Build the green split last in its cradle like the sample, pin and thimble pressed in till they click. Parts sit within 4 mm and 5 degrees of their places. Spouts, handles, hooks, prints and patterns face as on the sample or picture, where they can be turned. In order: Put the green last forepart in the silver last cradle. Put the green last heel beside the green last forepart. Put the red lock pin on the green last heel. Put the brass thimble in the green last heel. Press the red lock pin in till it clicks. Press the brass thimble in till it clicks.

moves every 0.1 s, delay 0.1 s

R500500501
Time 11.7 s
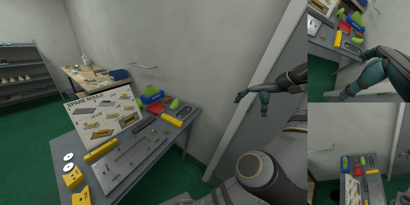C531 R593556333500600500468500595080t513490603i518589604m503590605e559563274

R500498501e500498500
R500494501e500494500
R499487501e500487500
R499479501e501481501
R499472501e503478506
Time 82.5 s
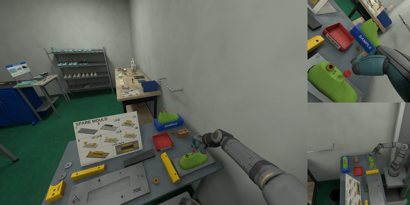C531 R561636346500600499467501594000t528548572i514545606m505538571e562567248

Rt494496496i500497499m500499495
Rt497498498
R500504500t498498499
R500509499t499498499
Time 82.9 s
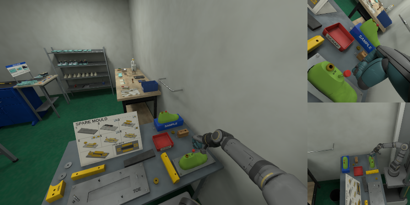C531 R561636346500600499467501594000t519539568i514541605m505537563e562567248

R500513499t499499499
R500514500
R500514501
R499515501i500499500
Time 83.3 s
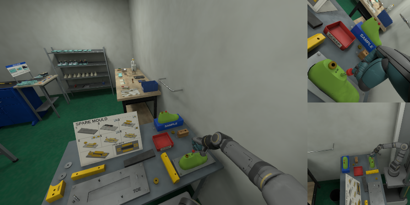C531 R561640346500600500467500594000t518537567i515539604m505536563e563568249

R499518501i500502501
R499518501
R499521499
R499524499i499505502
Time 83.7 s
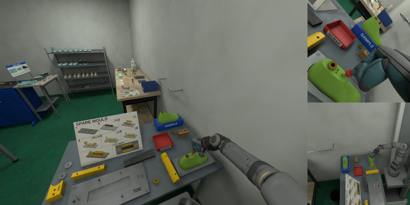C531 R561643346500600500467500594000t518537567i515535603m505536563e564568251

R500520500i499505502
R500517500i499506502
R500515500i499507502
R499515500
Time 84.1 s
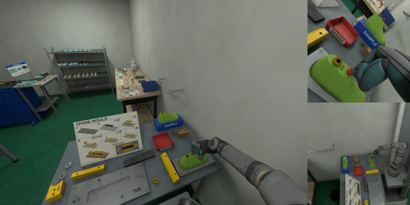C531 R561649346500600500467500594000t518537567i515537603m505536563e566568252

R499514500i499506502
R499515500
Ri498508503
hold
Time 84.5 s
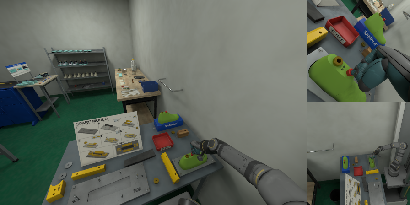C531 R561650347500600500467500595000t518536568i516534602m505536563e566569254

R500515497i498511504
Ri497513504
Ri497515505
R500514497i497517505
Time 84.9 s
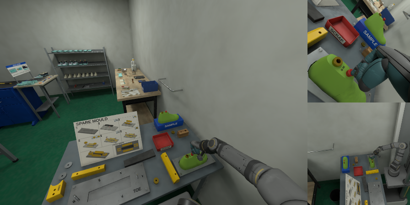C531 R561650347500600500467500595000t518537568i516534602m505536563e567568254

R500510498i496518505
R499504497i496518505
R497495497i496519505
R492488497i497517504
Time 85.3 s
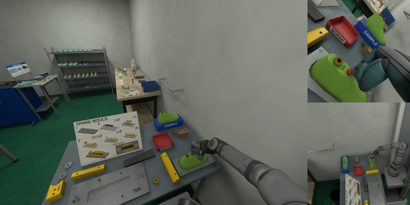C531 R561649346500600499467500594000t518537567i515538604m505536563e566568254

R482489495i497514503
R474495492i500501500
R476506492i501493499
R485513496i501492498
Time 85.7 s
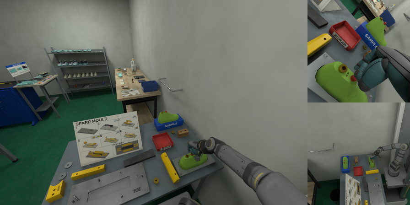C531 R554647344500600499467501594000t518537567i513552607m505536563e562567250

R493514499i501494499
R498512500i501495499
R499511500
R500513499i500498499
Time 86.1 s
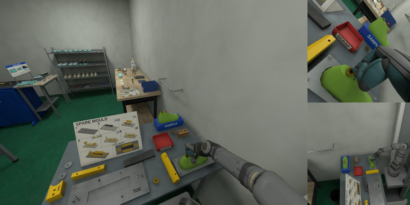C531 R552650343500600500467500595000t518537567i514543606m505536563e561566251

R500515499i501496499
R500517498i501496499
R500518497
hold
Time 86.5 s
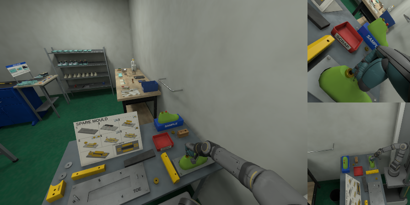C531 R552651345500600502468498595000t518537567i515540604m505536563e562566252

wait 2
R500511495
R500504495
R500490495i499500500e491497492
R500474497i500499500e488497486
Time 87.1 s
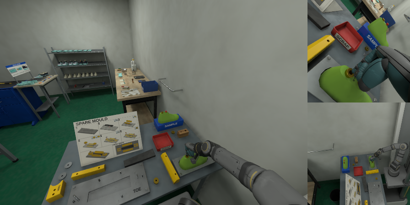C531 R552650344500600501468499595000t518537567i515540605m505536563e562566252

R500455499e486498481
R500445501e488500480
R500445501e491501483
R500451501e494501488
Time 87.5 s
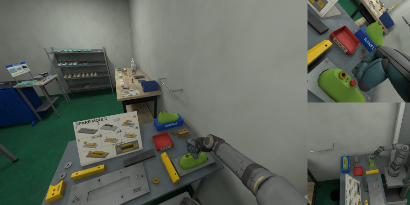C531 R552638343500600500467501594000t518537567i515540604m505536563e558565245

R500463501e494499493
R499476501e494498496
R499488501e495498499
Re498499499
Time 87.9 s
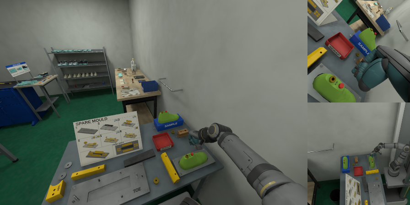C531 R552623343500600499467501594000t518537567i515540604m505536563e555565242

hold
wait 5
R500501501
hold
hold
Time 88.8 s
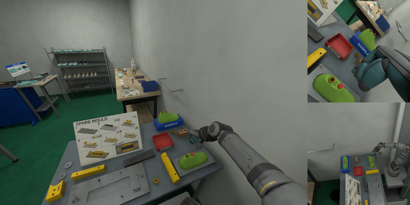C531 R552622343500600499467501594000t518537567i515540604m505536563e555565242

Rt500500502i499503501
Rt499498515i499515503m500501509
Rt497484532i500532503m499512528
Rt496465534i502541500m498537539
Rt496456521i504537497m499549531
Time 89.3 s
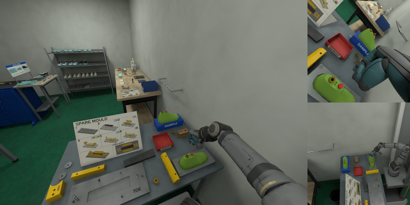C531 R552622343500600499467501594000t517535583i514552607m505538575e555565242

Rm500540514
Rt499482498m500522502
hold
hold
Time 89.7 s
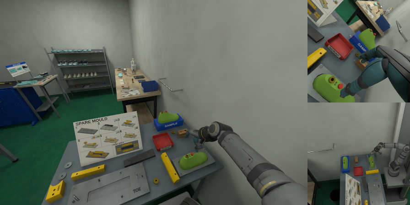C531 R552622343500600499467501594080t513492604i517588605m503586606e555565242

hold
hold
hold
hold
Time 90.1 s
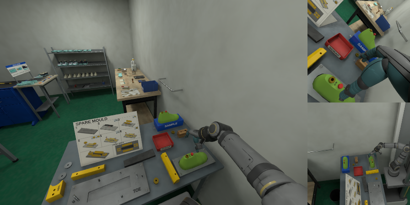C531 R552622343500600499467501594080t513489603i518588605m503589605e555565242

hold
hold
hold
hold
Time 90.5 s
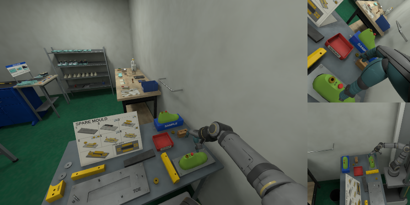C531 R552622343500600499467501594080t513489603i518588605m503589605e555565242

done
